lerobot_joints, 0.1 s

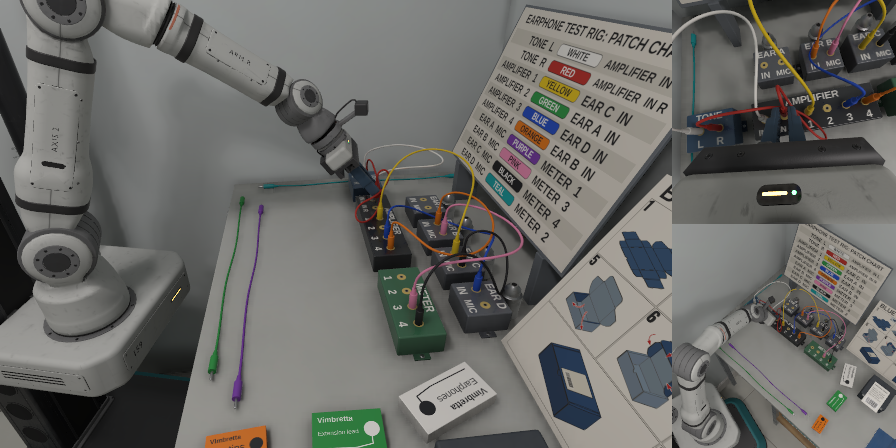R joints -30 13 112 -39 22 53, 591 242 888, 63 8 -78, 15 -99 1, 10. Torso joints 293. Camera 640 -533 1281, -14 84 -53, 99 15 -1
{"j1.pos": -29.7, "j2.pos": 13.1, "j3.pos": 112.2, "j4.pos": -38.8, "j5.pos": 22.3, "j6.pos": 53.1, "grip.pos": 9, "t1.pos": 292.8}

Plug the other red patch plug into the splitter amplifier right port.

{"j1.pos": -29.8, "j2.pos": 13.9, "j3.pos": 112.6, "j4.pos": -40.9, "j5.pos": 21.4, "j6.pos": 55.5, "grip.pos": 0, "t1.pos": 292.7}
